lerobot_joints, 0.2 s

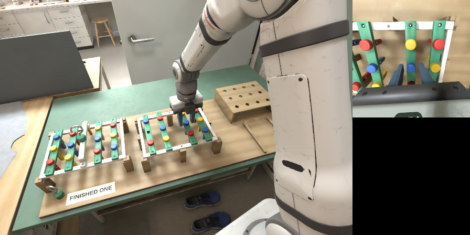R joints 5 27 115 0 39 5, 530 -43 114, -1 0 -100, -17 -99 0, 36. Torso joints 543. Base. Camera 104 221 632, 63 -33 -70, -49 -87 -3
{"j1.pos": 5.1, "j2.pos": 26.8, "j3.pos": 114.6, "j4.pos": -0.2, "j5.pos": 39.3, "j6.pos": 4.6, "grip.pos": 33, "t1.pos": 543.3, "forward.pos": 0.0, "left.pos": 0.0, "turn_left.pos": 0.0}

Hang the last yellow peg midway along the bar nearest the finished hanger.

{"j1.pos": 5.0, "j2.pos": 25.4, "j3.pos": 114.0, "j4.pos": -0.3, "j5.pos": 41.3, "j6.pos": 4.7, "grip.pos": 33, "t1.pos": 543.4, "forward.pos": 0.1, "left.pos": 0.0, "turn_left.pos": 0.0}
